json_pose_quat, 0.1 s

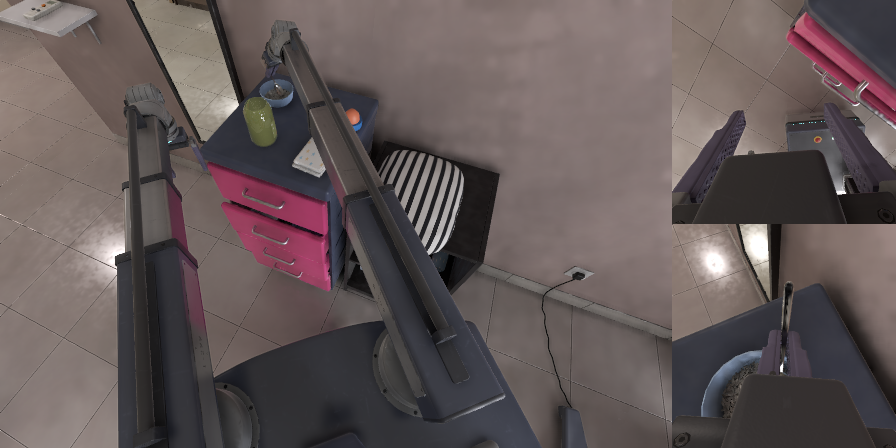R 1052 -103 67, 58 21 -79, 34 -94 0, 6. L 734 210 17, 0 0 -100, 0 -100 0, 80. Camera 27 -20 702, 50 -16 -85, -30 -95 0
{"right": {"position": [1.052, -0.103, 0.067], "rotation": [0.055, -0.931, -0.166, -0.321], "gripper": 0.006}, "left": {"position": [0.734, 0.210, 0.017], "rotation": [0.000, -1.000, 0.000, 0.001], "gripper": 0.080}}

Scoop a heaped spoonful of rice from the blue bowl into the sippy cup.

{"right": {"position": [1.044, -0.106, 0.064], "rotation": [0.054, -0.935, -0.167, -0.307], "gripper": 0.000}, "left": {"rotation": [0.000, -1.000, 0.000, 0.000]}}
